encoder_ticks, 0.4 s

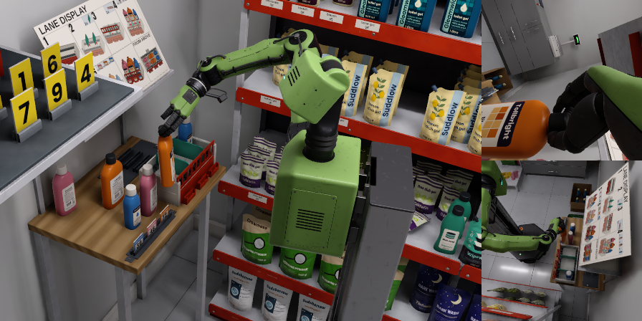R joints -24 108 95 50 37, 497 -350 1165, 59 25 -77, -8 97 25, 26, tips 16 26 124, 24 65 125, 7 67 124, -10 43 56. Torso joints 784. Base. Camera 57 1075 2125, 12 -81 -58, -98 -19 7
1779,3275,3124,2618,2472,26,16,26,124,24,65,125,7,67,124,-10,43,56,784,0,0,2048

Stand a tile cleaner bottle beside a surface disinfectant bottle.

1782,3249,2942,2718,2446,11,16,42,120,23,57,123,6,60,122,-10,43,56,784,0,0,2048
